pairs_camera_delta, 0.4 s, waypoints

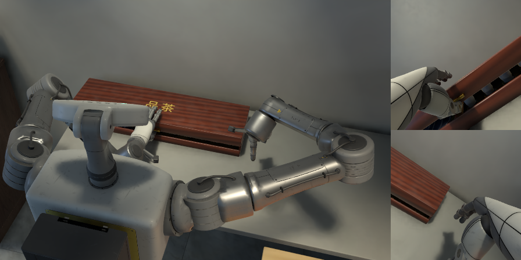R 210 56 1651, -2 69 72, 32 -68 66, 90, tips 10 -2 134, 26 104 136, 7 104 135, -11 43 71. L -163 9 1823, 13 12 98, -20 98 -9, 73, tips 19 -52 132, 27 -138 121, 6 -144 126, -15 -139 120. Base. Camera 1382, 2 -70 -72

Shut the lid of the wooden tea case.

R: position x=+0 y=+0 z=+0 grip=+1 thumb thumb_x=-1 thumb_y=-1 thumb_z=+0 index index_x=+0 index_y=+0 index_z=+0 middle middle_x=+0 middle_y=+0 middle_z=+0 ring ring_x=+0 ring_y=+0 ring_z=-1 | L: position x=+0 y=+11 z=+9 rotation rx=-0.5 ry=-0.1 rz=+0.1 grip=-6 thumb thumb_x=+0 thumb_y=-4 thumb_z=-1 index index_x=+0 index_y=-3 index_z=-2 middle middle_x=+0 middle_y=+0 middle_z=+0 ring ring_x=+0 ring_y=+1 ring_z=+0 | base forward=+0 left=+0 turn_left=+0.0
